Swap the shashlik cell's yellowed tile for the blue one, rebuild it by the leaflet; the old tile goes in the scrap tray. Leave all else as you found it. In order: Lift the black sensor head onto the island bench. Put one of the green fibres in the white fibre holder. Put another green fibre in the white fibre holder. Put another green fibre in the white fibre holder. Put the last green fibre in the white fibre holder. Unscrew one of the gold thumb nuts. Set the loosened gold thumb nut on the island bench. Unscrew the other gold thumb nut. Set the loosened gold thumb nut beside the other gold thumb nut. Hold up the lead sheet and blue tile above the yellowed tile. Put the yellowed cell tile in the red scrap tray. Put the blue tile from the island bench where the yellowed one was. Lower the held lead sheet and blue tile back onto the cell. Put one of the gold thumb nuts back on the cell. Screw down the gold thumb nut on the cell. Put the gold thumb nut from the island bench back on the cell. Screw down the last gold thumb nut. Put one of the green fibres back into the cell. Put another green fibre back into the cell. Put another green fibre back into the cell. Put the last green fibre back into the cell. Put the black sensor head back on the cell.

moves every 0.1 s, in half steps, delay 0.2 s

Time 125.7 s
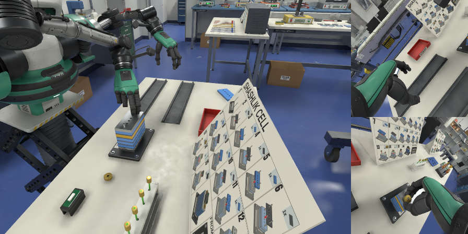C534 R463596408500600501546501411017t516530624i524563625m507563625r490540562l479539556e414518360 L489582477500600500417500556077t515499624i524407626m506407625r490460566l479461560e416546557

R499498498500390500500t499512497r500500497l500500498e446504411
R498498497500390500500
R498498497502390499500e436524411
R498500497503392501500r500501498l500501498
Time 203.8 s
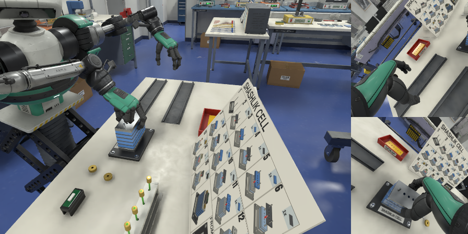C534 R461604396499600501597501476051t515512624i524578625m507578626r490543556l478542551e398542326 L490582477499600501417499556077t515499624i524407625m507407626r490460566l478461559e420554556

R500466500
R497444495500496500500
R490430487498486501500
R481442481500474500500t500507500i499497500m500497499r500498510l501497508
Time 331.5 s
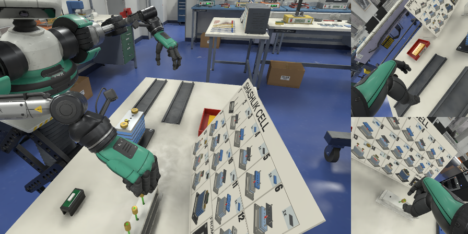C534 R479596325500600500597500476015t515526625i515568626m507543574r490540566l478540559e371541314 L489582477500600501417499556077t515499624i524407625m507407626r490460566l478461559e420554556

hold
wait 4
R500510500t500506500i500494500
R498522501
R497524502t500506500i501494500
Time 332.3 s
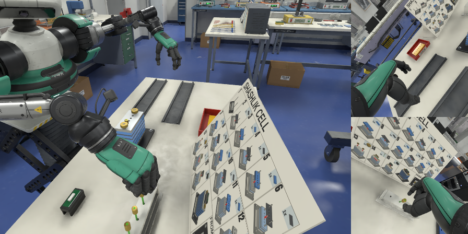C534 R479597325501600500597499476013t515527625i515567626m507543574r490540566l478540559e371541314 L489582477499600501417499556077t515499624i524407625m507407626r490460566l478461559e420554556

R498516501t500505500i501494500
Rt500505500i501494500
R500502500t500505500i501494500
Rt500502499i500498499
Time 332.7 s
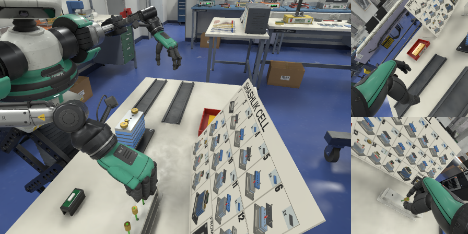C534 R478601325500600500597500476002t515534625i516559626m507543574r490540566l478540559e371542314 L489582477499600501417499556077t515499624i524407625m507407626r490460566l478461559e420554556

Rt500506498i501494498m500500499r500500499
Rt500508497i501492497m500500497r500500497l501500497
hold
Rm500500497r500500497
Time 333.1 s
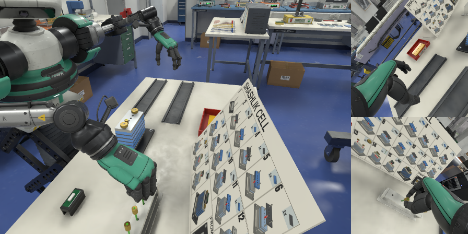C534 R478601325500600500597500476001t515535624i516558626m507544573r490540565l479540558e371542314 L489582477499600501417499556077t515499624i524407625m507407626r490460566l478461559e420554556

Rt501507498i501492497m500500497r500500497l500500498
Rm500500497l500500498
Rm500500497r500500497l500501498
R498498501t501505499i501495499m500500497l500501498
R498494501r500501499l500501499
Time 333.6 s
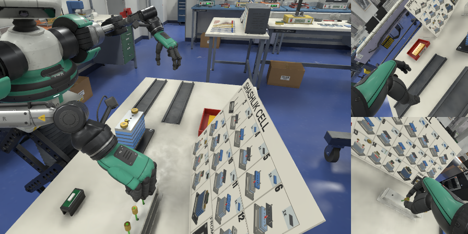C534 R478601325500600500597500476001t515535624i516557625m507544569r490540561l479540555e371542314 L489582477499600501417499556077t515499624i524407625m507407626r490460566l478461559e420554556

R500486500
R500474500m500500501l500500501
R500462500r500501501
R500448500
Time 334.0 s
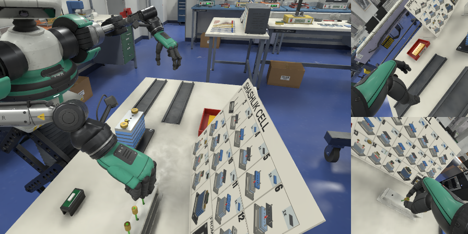C534 R478599325500600500597500476001t515535625i516558626m507544567r490541559l478541553e371542314 L490582477499600501417499556077t515499624i524407625m507407626r490460566l478461559e420554556

R499440503
R497446511
R492456526e498482504
R483464557e496478505
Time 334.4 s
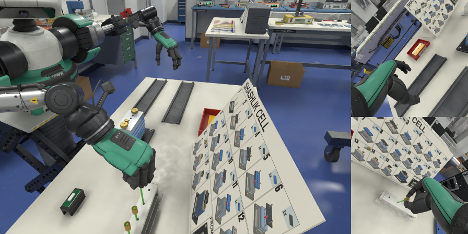C534 R478589325501600500597499476001t515535625i516558626m507544568r490542560l478541554e370539314 L489582477499600501417499556077t515499624i524407625m507407626r490460566l478461559e420554556

R478464586e499478506
R473466601e501478506
R471466602e508474509
R473468601e515472512
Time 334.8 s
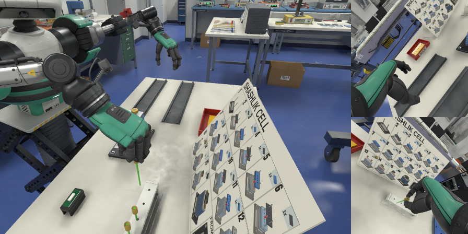C534 R475581338501600500597499476001t515535625i516558626m507544568r490542560l478541554e370535315 L489582477499600501417499556077t515499624i524407625m507407626r490460566l478461559e420554556

R474468603t501506498i501493498r500500499e519466516
R474470603t501507498m500500499
R472472604t501508497i501491497m500500498r500500498l501500499
R473480601t501508498
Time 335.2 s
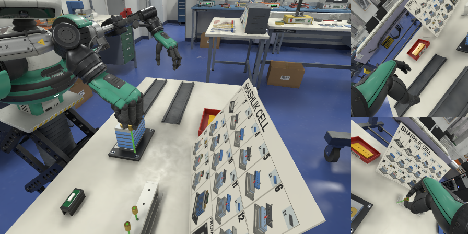C534 R469574360501600500597499476001t515535624i516558626m507544568r490542560l478541554e374528319 L489582477499600501417499556077t515499624i524407625m507407626r490460566l478461559e420554556

R474486596m500501498r500501498l500500498
R477494585e532468529
R480498574e529470529
R483502560e525478525
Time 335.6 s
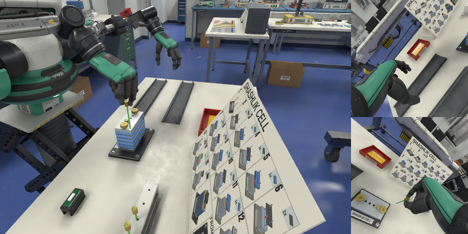C534 R463571381501600500597499476001t515535625i516557626m507545566r490542558l478541553e381522324 L489582477499600501417499556077t515499624i524407625m507407626r490460566l478461559e420554556

R487500548t501507498i501493498e523484521
R490502534t501505499i501495499m500499501r500500501l501500501e517490516
R495500522r500499502l501500502
R497500511m500499502
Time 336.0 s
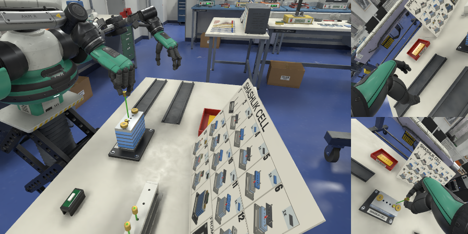C534 R460571393500600501597500476001t515535625i516558626m507545565r490542558l478541552e385518329 L489582477499600501417499556077t515499624i524407625m507407626r490460566l478461559e420554556

hold
hold
hold
Rr500500501l501499499
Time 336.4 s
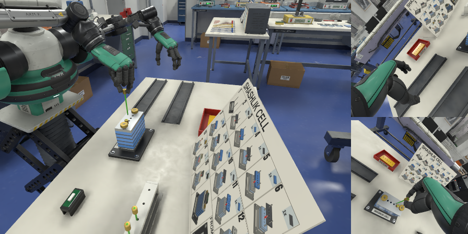C534 R460571395500600501597500476001t516535625i516558626m507544567r490541560l479540554e386517330 L489582477499600501417499556077t515499624i524407625m507407626r490460566l478461559e420554556

hold
hold
Rl501499500
hold
hold
R498500501
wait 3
R499514498
R499526498501500497500
R499526498
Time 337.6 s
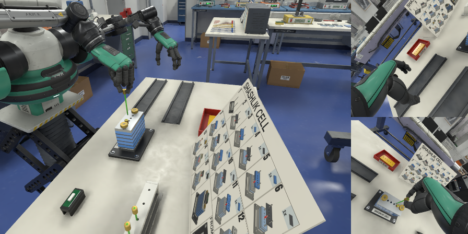C534 R460571395500600501597500476001t516535625i516558626m507544567r490541560l480539554e386518329 L489582477499600501417499556077t515499624i524407625m507407626r490460566l478461559e420554556

R500516500
R500514500
R500514500
hold
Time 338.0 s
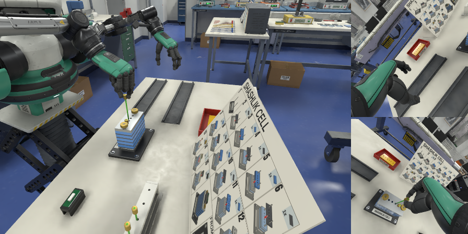C534 R460576395502600501597499476001t516535625i516558626m507544567r490541560l480539554e387519329 L489582477499600501417499556077t515499624i524407625m507407626r490460566l478461559e420554556

R500502500
hold
hold
R500516500
R500532500
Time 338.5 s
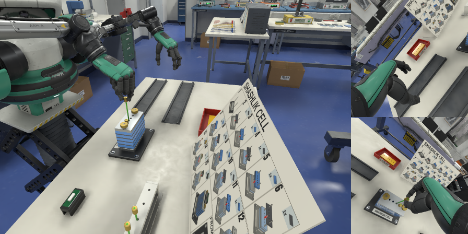C534 R460578395501600501597499476001t516535625i516558626m507544567r490541560l480539554e387520329 L489582477499600501417499556077t515499624i524407625m507407626r490460566l478461559e420554556

R500544500e510508501
R500546500
R498546501
R498546501
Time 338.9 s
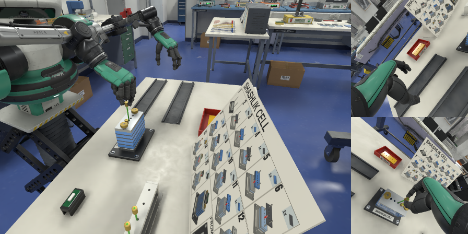C534 R460584395501600501597499476001t516535625i516558626m507544567r490541560l480539554e389522329 L490582477499600501417499556077t515499624i524407625m507407626r490460566l478461559e420554556

R500540500
R500534500
R499524498
R499512498
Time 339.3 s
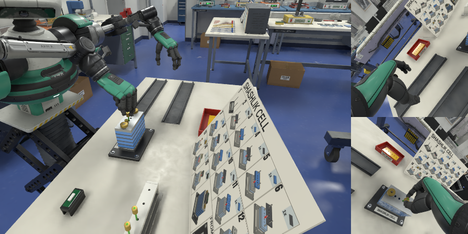C534 R460593395501600501597499476001t516535625i516558626m507544567r490541560l480539554e392525328 L489582477499600501417499556077t515499624i524407625m507407626r490460566l478461559e420554556

R500504500
hold
R500500500
hold
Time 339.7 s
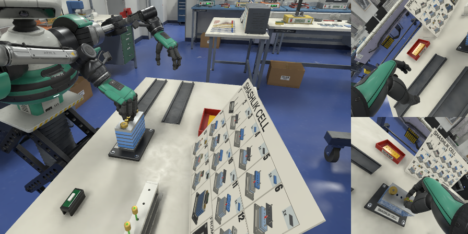C534 R460596395501600501597499476001t516535625i516558626m507544567r490541560l480539554e393526328 L489582477499600501417499556077t515499624i524407625m507407626r490460566l478461559e420554556

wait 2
Rt500503499i500497499
Rt500501500i500499500
Rt500499500i500501500
Rt500498500i500502500
Rt500497500i500502500
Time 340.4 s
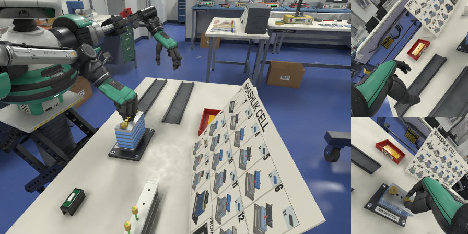C534 R460596395501600501597499476002t515534625i516559626m507544567r490541560l480539554e393526328 L489582477499600501417499556077t515499624i524407625m507407626r490460566l478461559e420554556

Rt500497500i500503500
Rt500493500i499508500m500500502r500500502l500500502
Ri499508499m500500505r500499503l500500503
Rm499500505r500498503
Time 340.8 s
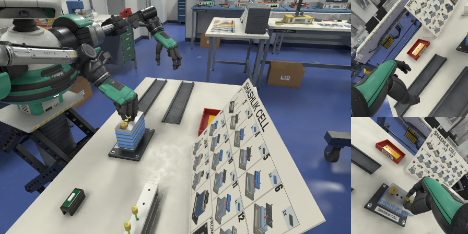C534 R460596395501600501597499476006t515531625i516561626m507544567r490541561l480539554e393526328 L489582477499600501417499556077t515499624i524407625m507407626r490460566l478461559e420554556

Rm499499503r500499503
Rm500500502l500500502
Rm500500502
R500494500r499500501l500500502
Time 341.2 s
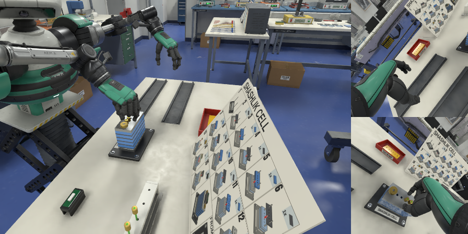C534 R460596395501600501597499476015t515526625i515568625m506543573r491540565l479539557e393526328 L489582477499600501417499556077t515499624i524407625m507407626r490460566l478461559e420554556

R500486500i500499500
R500478493i500499500l500500501e487488498
R503472482
R507476458
R514486428
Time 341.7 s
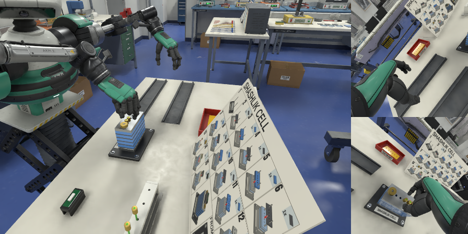C534 R460593394501600501597499476015t515526625i515568625m506543574r490540566l479539559e390524328 L490582477499600501417499556077t515499624i524407625m507407626r490460566l478461559e420554556

R520496406
R520500399e443526465
R521500400e447522471
R521498400e453522477
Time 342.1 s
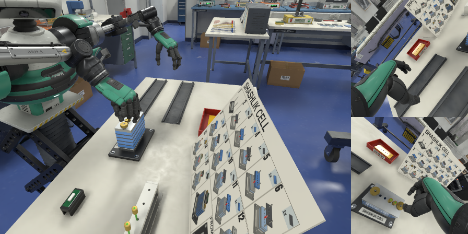C534 R463591378501600501597499476015t515525625i515568625m506543574r490540566l479539559e379529320 L489582477499600501417499556077t515499624i524407625m507407626r490460566l478461559e420554556

R519500401e458522481
R519500401
R521498400
R521500400
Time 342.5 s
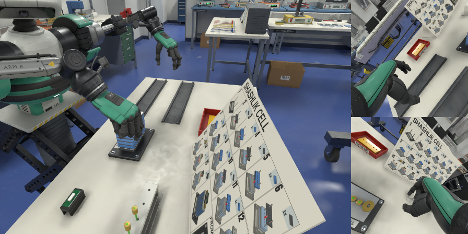C534 R468591357501600501597499476015t515525625i515568625m506543574r490540566l479539559e370534316 L489582477499600501417499556077t515499624i524407625m507407626r490460566l478461559e420554556

R521500400498500501500
R520500403
R519500409e493508497
R517502417e499506498
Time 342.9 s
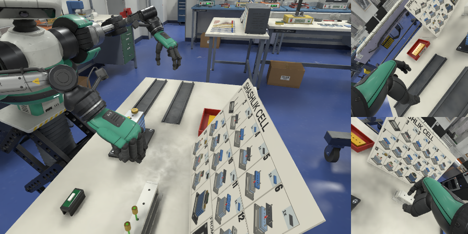C534 R472591336501600500597499476015t515525625i515568625m506543574r490540566l479539559e367538314 L489582477500600501417499556077t515499624i524407625m507407626r490460566l478461559e420554556

R514504428e502506499
R511510442e502506499
R507518458
R504522476
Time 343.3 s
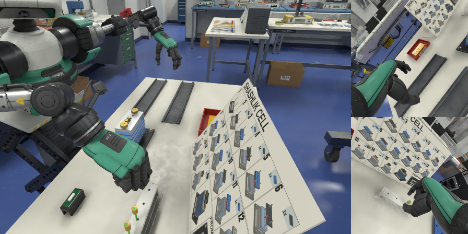C534 R475592320501600500597499476015t515525625i515568625m506543574r490540566l479539559e367539314 L489582477500600501417499556077t515499624i524407625m507407626r490460566l478461559e420554556

R503522489
R501514497
R500508500
hold
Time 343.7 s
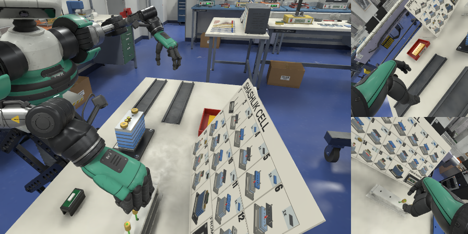C534 R476596315501600500597499476015t515525625i515568625m506543574r490540566l479539559e368541313 L489582477499600501417499556077t515499624i524407625m507407626r490460566l478461559e420554556

hold
hold
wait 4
R499510498t500507500i500495500
R498522497
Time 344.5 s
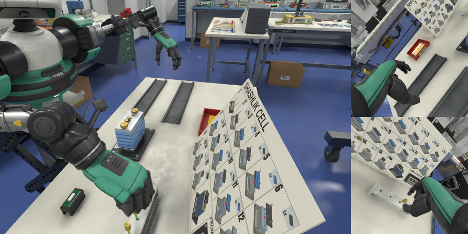C534 R476597315501600500597499476015t515525625i515568625m506543574r490540566l479539559e368541313 L489582477499600501417499556077t515499624i524407625m507407626r490460566l478461559e420554556

R498524497t500507500i500495500
R501516497t500506499i501494500
R500508500t500506499
Rt500505500i501494500
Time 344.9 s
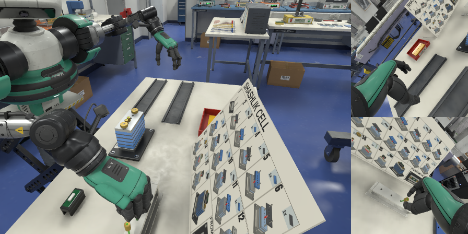C534 R476601314501600500597499476004t515533625i516562626m506543574r490540566l479539559e368542313 L489582477499600501417499556077t515499624i524407625m507407626r490460566l478461559e420554556

Rt499500500i500498500
Rt500503498i500494498m500500499r500500499
Rt501507497i501492497m500500497r500500497l500501498
Ri501494498l501500497
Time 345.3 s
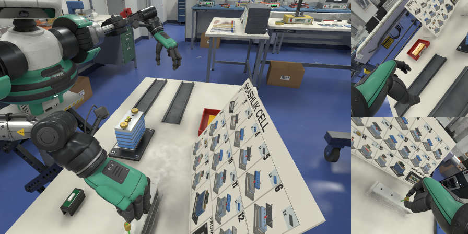C534 R476601314501600500597499476001t515535625i516559626m506544574r490540566l479539559e368542313 L489582477500600501417499556077t515499624i524407625m507407626r490460566l478461559e420554556

Rt501509498i501493498m500500497r500500497l501500497
Rm500500497r500500497l501501498
Rm500500497l500500498
Rt501507498m500500497r500500497l500500498
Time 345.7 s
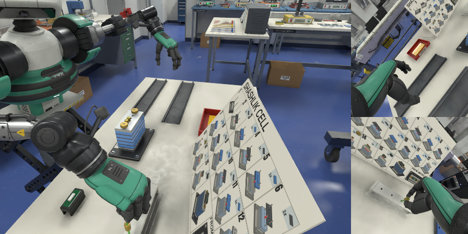C534 R476601314501600500597499476000t515536624i516558626m506544570r490540562l479539556e368542313 L489582477499600501417499556077t515499624i524407625m507407626r490460566l478461559e420554556

hold
R500494500m500500497r500501498l500501498
R500486500
R500474500
R499464498m500501498r500501499l500501499
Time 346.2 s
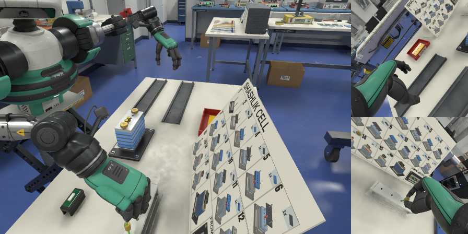C534 R476600314501600500597499476000t515536624i516558626m506544567r490540559l478540553e368542313 L489582477499600501417499556077t515499624i524407625m507407626r490460566l478461559e420554556

R500450500
R498440501e496476505
R497444511e496476505
R495456526
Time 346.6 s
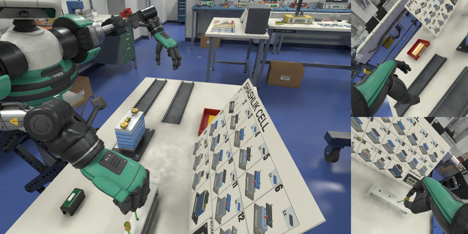C534 R476592314501600500597499476001t515536624i516558626m506545565r490541558l478541552e367539314 L489582477499600501417499556077t515499624i524407625m507407626r490460566l478461559e420554556

R490468560
R485472589
R481472606
R480472609
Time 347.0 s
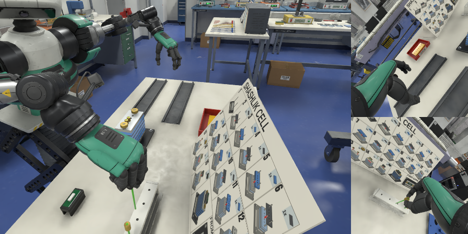C534 R475583323501600500597499476001t515536624i516558626m506545564r490541558l478541552e366536314 L489582477499600501417499556077t515499624i524407625m507407626r490460566l478461559e420554556

R480472609e515470512
R480474609e518466515
R481474606e525466518
R481474606e529466520
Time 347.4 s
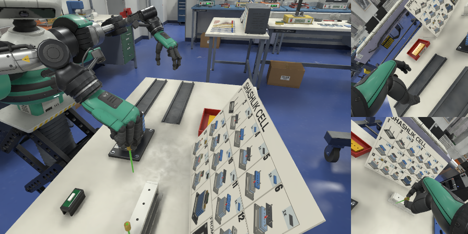C534 R470578345501600500597499476001t515536624i516558626m506545564r490541558l478541552e368531316 L489582477499600501417499556077t515499624i524407625m507407626r490460566l478461559e420554556

R481474606e535462526
R480478609e537460529
R481482606e542462533
R482488600e541462536
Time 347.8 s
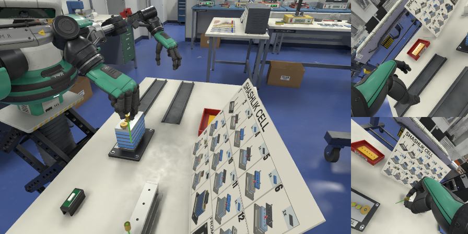C534 R466572368501600500597499476001t515536624i516558626m506545564r490541558l478541552e375523321 L489582477499600501417499556077t515499624i524407625m507407626r490460566l478461559e420554556

R483494590
R485500579
R488502564
R491500550
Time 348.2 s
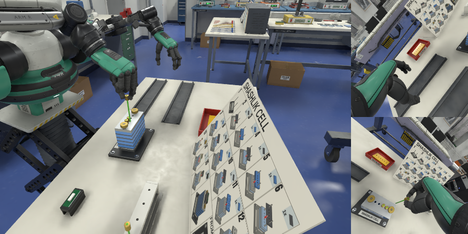C534 R462571388501600500597499476001t515536624i516558626m506545564r490541558l478541552e383516329 L489582477500600501417499556077t515499624i524407625m507407626r490460566l478461559e420554556

R493500535
R495500522
R497500511
hold
